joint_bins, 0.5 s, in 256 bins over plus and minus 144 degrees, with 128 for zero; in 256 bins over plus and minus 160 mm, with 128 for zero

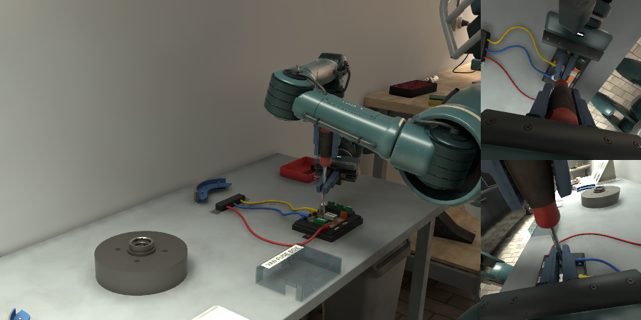R joints 56 40 -71 95 -46 51 -79, 427 4 101, -17 94 -29, 98 18 0, 7. L joints 105 15 -92 93 -76 91 3, 428 2 195, 0 0 -100, -96 -27 0, 33. Torso joints 341. Base. Camera -339 1278 652, 60 -74 -31, -77 -64 2

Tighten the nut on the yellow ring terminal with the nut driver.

128 128 128 128 128 128 128 17 125 128 132 128 125 131 74 0 128 128 128 128
